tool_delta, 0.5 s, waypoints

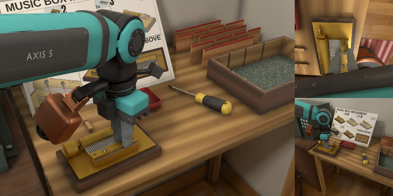R -58 455 522, 0 100 0, 74 0 -68, 15. Camera 524, -1 56 83, 100 2 0

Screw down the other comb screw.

R501501501500500607485
